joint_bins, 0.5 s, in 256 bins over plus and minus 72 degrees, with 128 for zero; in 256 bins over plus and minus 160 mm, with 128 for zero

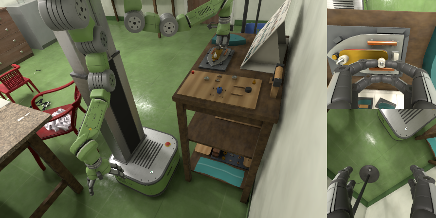R joints 68 -34 38 78 150 99 29, 176 -429 690, 0 0 -100, 60 80 0, 126, tips 18 -74 147, 18 74 147, -18 74 147, -18 -74 147. L joints 35 -11 70 49 127 138 3, 435 447 914, 0 1 -100, -1 100 1, 11, tips 18 13 130, 18 -14 130, -18 -6 130, -18 6 130. Torso joints 738. Base. Camera 692 -651 1483, -42 61 -67, 88 45 -14

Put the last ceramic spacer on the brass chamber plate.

128 128 128 128 128 128 128 255 128 128 128 128 128 128 128 128 128 128 128 128 128 129 124 130 131 124 131 0 128 128 128 128 128 128 128 128 128 128 128 128 128 128 128 128
